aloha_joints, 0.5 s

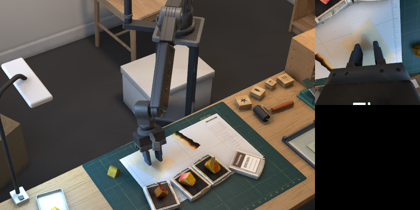R joints -2 67 60 21 37 129, 620 18 791, 28 22 -93, 61 -79 0, 30. Camera 1789 246 2117, -73 -13 -67, -19 98 1
[-0.040, 1.174, 1.051, 0.363, 0.644, 2.259, 0.32]

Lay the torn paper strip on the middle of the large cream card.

[-0.037, 1.190, 1.051, 0.371, 0.626, 2.246, 0.32]
